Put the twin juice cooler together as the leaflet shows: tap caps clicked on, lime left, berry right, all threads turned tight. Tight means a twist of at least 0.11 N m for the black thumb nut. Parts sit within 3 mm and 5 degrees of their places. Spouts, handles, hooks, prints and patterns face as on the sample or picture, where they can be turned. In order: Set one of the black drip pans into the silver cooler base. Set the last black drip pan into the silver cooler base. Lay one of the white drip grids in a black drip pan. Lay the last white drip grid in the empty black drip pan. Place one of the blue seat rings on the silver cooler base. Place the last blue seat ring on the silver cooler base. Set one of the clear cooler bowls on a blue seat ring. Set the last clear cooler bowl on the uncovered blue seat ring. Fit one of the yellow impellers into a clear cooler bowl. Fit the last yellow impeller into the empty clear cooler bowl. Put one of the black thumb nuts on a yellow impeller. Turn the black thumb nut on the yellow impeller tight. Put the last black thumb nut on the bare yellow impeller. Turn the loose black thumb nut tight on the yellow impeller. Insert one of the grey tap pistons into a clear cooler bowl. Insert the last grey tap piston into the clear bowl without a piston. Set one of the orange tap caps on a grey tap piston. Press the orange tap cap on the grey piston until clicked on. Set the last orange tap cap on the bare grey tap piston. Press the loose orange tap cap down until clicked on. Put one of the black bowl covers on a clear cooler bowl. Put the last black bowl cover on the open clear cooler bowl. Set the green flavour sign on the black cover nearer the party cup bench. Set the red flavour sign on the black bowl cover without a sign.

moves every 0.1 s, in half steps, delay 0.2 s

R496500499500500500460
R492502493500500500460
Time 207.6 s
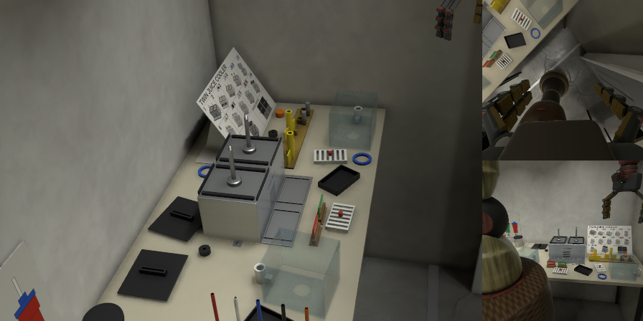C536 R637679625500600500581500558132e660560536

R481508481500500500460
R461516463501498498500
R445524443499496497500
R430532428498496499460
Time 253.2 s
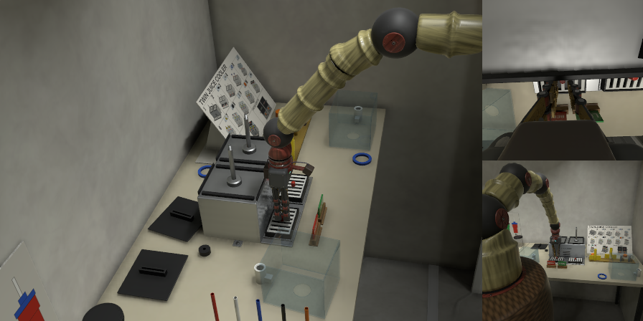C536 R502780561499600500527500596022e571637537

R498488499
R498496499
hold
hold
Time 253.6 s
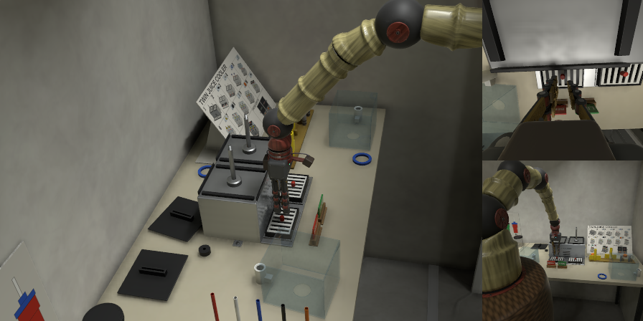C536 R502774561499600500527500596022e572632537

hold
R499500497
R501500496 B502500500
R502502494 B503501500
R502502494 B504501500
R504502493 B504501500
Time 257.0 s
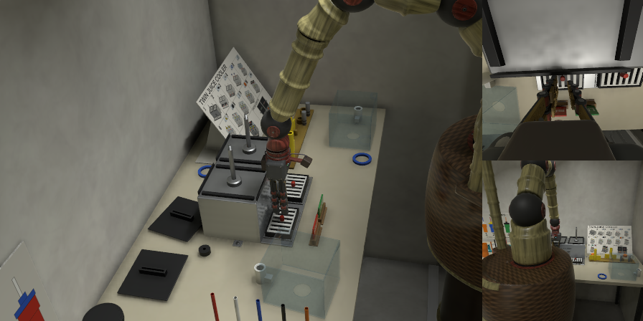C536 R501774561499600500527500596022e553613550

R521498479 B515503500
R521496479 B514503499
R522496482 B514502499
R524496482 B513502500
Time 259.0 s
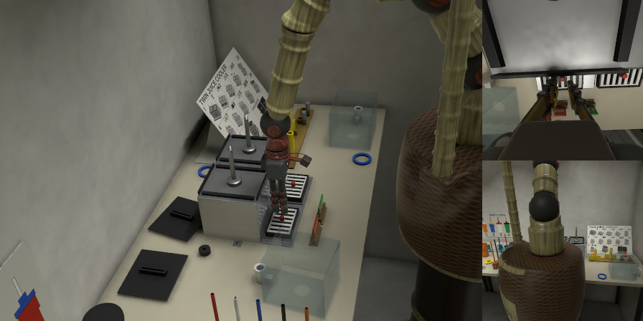C536 R501774562500600500527500596022e541607557

hold
hold
Re498506499
R502494501e503508499
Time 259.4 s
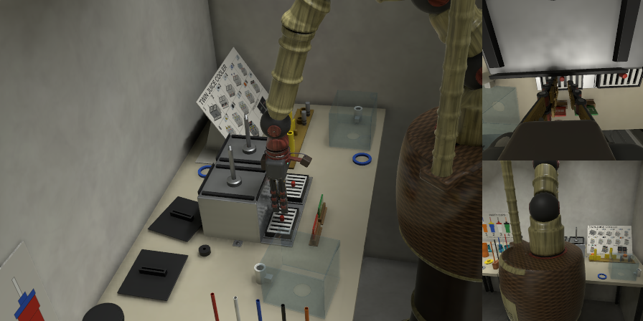C536 R501774562500600500527500596022e541607557

Re507510498
Re511512497
Re513514498
Re513514498
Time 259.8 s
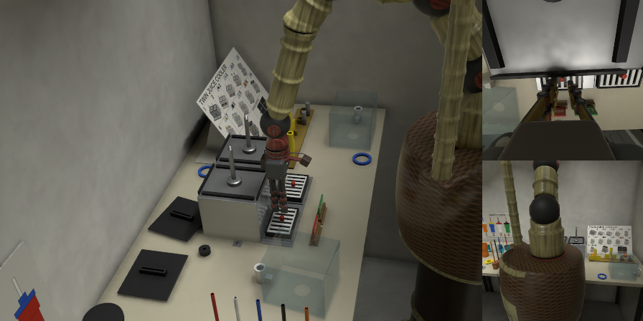C536 R501774562500600500527500596022e542608557

Re511514497
Re509514499
Re507514498
Re505512497
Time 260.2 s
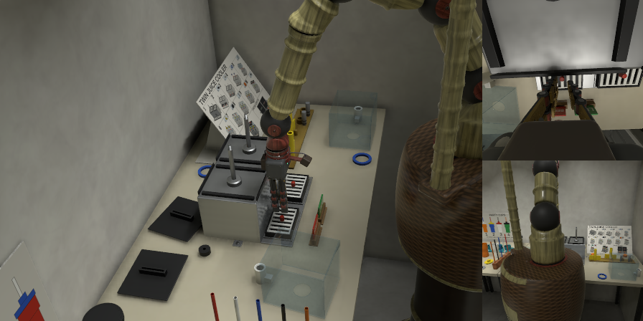C536 R501774562500600500527500596022e546610556

R504498499e503512499
Re503512499
Re503512499
Re503512499
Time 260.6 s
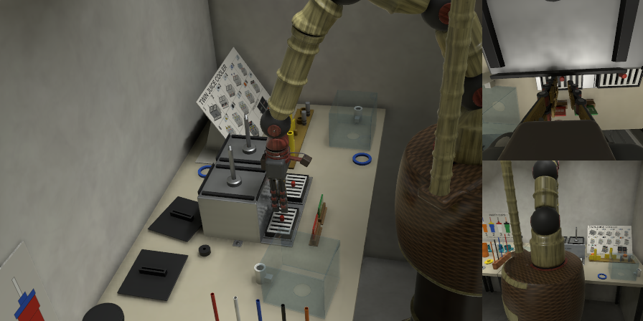C536 R501774562500600500527500596022e549611556

Re503512499
Re501512498
R503498499e500510500
Re498510499
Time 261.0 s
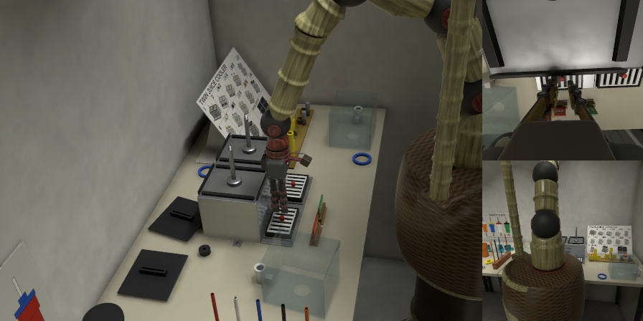C536 R501774562500600500527500596022e551612556

Re498510499
Re498510499
Re498510499
hold
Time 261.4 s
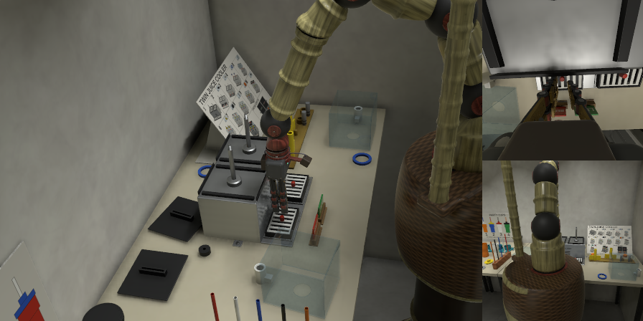C536 R501774562500600500527500596022e552613555

hold
R513494511500496500540
R526492525500492500540
R543486543500486500540
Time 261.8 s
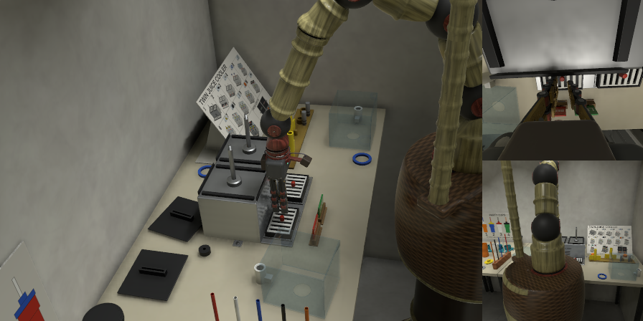C536 R501774562500600500527500596022e553613555

R559482560500480500540
R572480573500476500540
R579480581500474500540
R583486585502472501540
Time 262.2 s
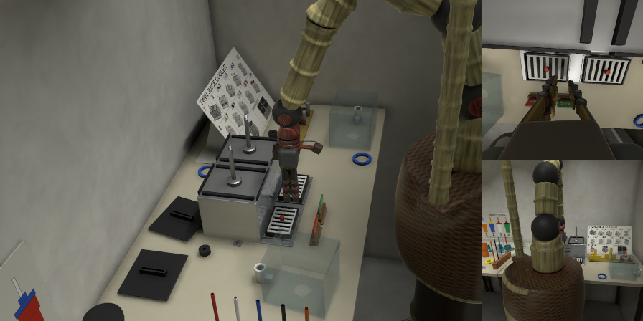C536 R512772573500600500515500599026e558610561

R584494585503472499540
R583504585501472498540
R580510586501472498536
R583518585503472499500
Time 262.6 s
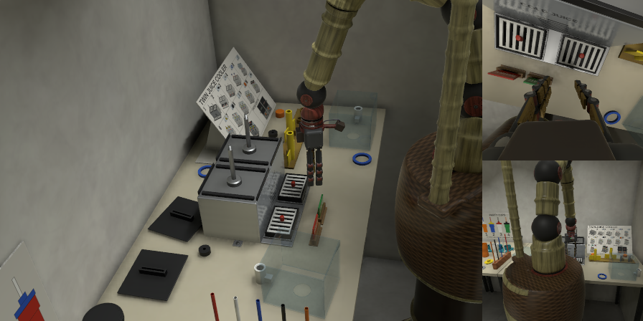C536 R529770592499600500494500600059e568605572

R583524585503472499500
R583528583503472499500
R581530584503472499500
R581530584503474499500
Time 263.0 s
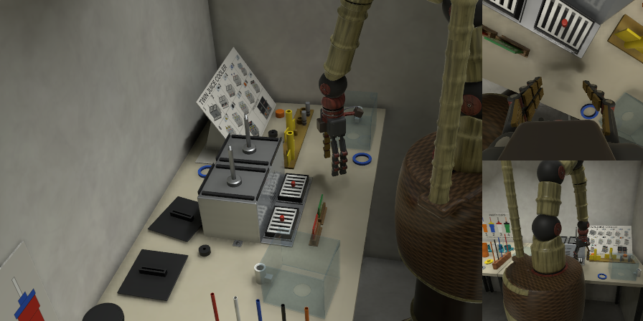C536 R547775610499600499473501596090e576607585

R579530581503474499500
R573526573503476499500
R563522566503478499500
R548516548503484499500
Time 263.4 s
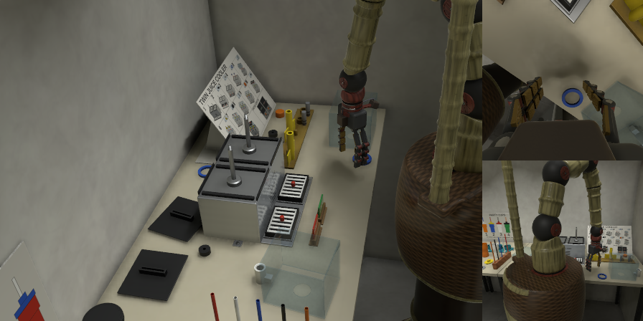C536 R564782628499600499454501589090e584613600

R532510533503490499500
R519504519503494499500
R512502510
hold
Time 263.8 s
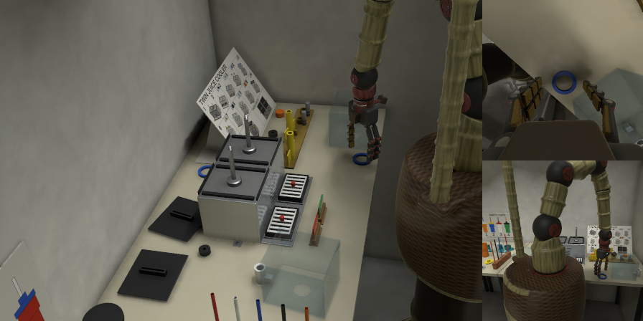C536 R573785638500600499444500583090e590617609

hold
hold
hold
hold
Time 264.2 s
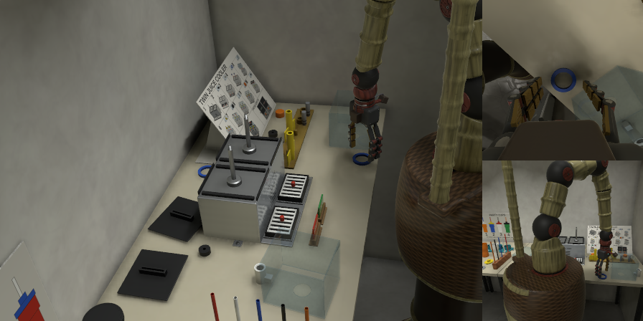C536 R573786639500600500444500583090e591617610

R504494499
hold
hold
hold
hold
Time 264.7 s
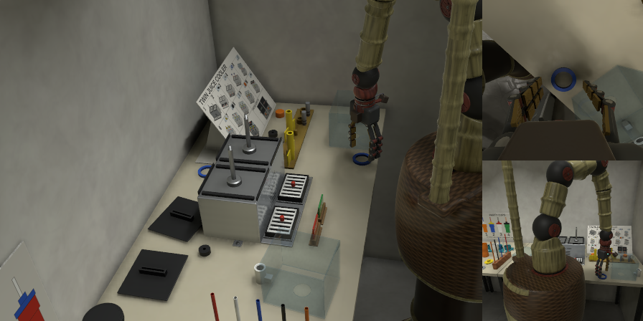C536 R574785639500600500444500583090e591617610

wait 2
R500510500500498500488e497518503
R499524502
R499526502
R499518504
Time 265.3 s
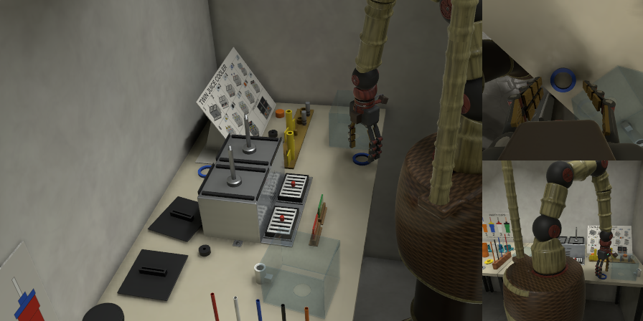C536 R574787639500600500443500582090e591618610

R503512499
R503502497
hold
R503496499501500503481
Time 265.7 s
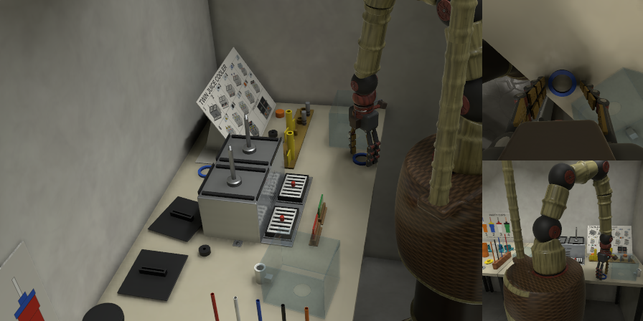C536 R573791639500600500443500582078e589622612

hold
R503498499500500500500
hold
hold
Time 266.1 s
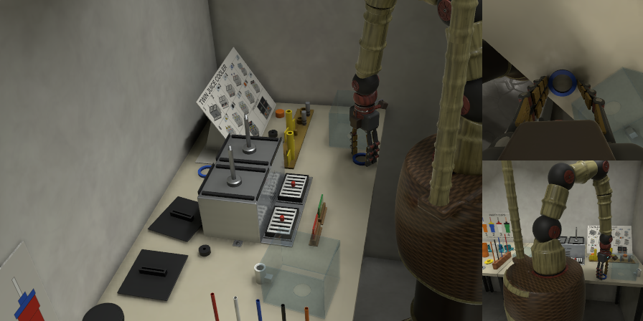C536 R573791639499600501443499582064e590622612

hold
R499484497500500500497
R493468496500500500497
R477456493500502500500
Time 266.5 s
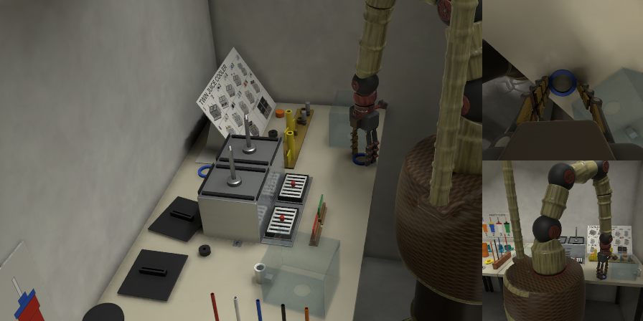C536 R573791639500600500443500582062e590622612

R460450487500504500500
R441436481500506500500
R426424475500506500500
R418416474500506500500
